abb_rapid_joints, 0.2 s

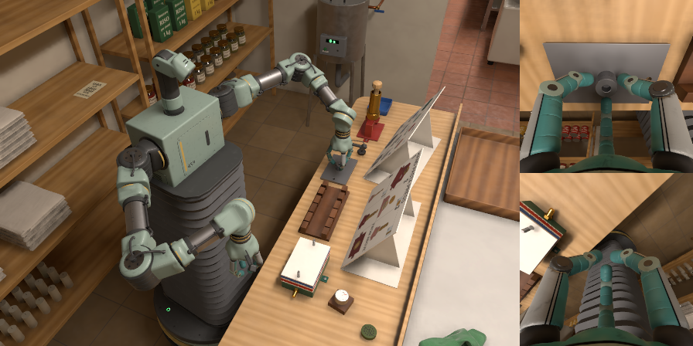R joints 81 45 -71 113 -139 130 -7, 452 -219 182, 0 0 -100, -89 -45 0, 14, tips 0 -15 147, 13 8 147, -13 8 146. L joints 100 77 -124 99 -114 78 -52, 394 507 41, 0 0 -100, 63 -77 0, 38, tips 0 26 147, 24 -14 147, -24 -14 147. Torso joints 385. Base. Camera 1000 -807 1278, -46 58 -67, 81 58 -5
T_ROB_R: MoveAbsJ [80.6,45.3,-71.4,113.3,-138.7,130.1,-6.8], vmax, fine, tool0;
T_ROB_R: g_MoveTo 13.7;
T_ROB_R: Set_thumb [0.0,-14.9,146.6];
T_ROB_R: Set_index [12.5,7.5,146.5];
T_ROB_R: Set_middle [-13.0,7.5,146.1];
T_ROB_L: MoveAbsJ [100.4,77.5,-124.2,98.7,-113.6,77.8,-51.7], vmax, fine, tool0;
T_ROB_L: g_MoveTo 38.4;
T_ROB_L: Set_thumb [0.0,25.7,147.0];
T_ROB_L: Set_index [24.3,-14.4,146.9];
T_ROB_L: Set_middle [-23.9,-13.9,146.9];
Set_torso [385.3];
Set_base [0.0,0.0,0.0];

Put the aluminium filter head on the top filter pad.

T_ROB_R: g_MoveTo 13.9;
T_ROB_R: Set_thumb [0.0,-14.4,146.6];
T_ROB_R: Set_index [12.7,7.7,146.6];
T_ROB_R: Set_middle [-12.7,7.6,146.1];
T_ROB_L: MoveAbsJ [98.9,77.2,-124.3,98.3,-113.3,75.8,-50.9], vmax, fine, tool0;
T_ROB_L: g_MoveTo 13.5;
T_ROB_L: Set_thumb [0.0,19.8,147.0];
T_ROB_L: Set_index [13.3,-7.4,146.9];
T_ROB_L: Set_middle [-13.9,-7.9,146.9];
Set_base [0.0,0.2,0.0];
